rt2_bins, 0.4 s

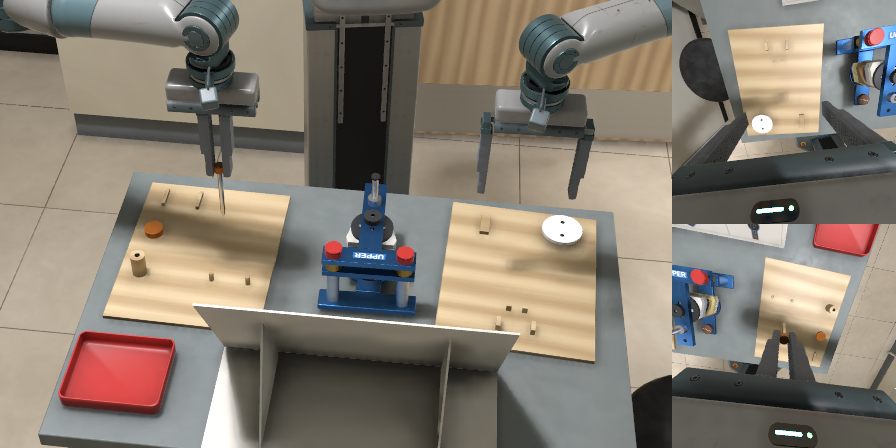R 510 -289 214, 0 0 -100, -18 -98 0, 14. L 568 181 195, 0 0 -100, -17 -99 0, 128. Base. Camera 1819 -236 1342, -72 7 -69, 8 100 1

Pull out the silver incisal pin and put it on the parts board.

0 137 60 108 128 128 128 255 128 128 128 128 128 128 0 128 128 128
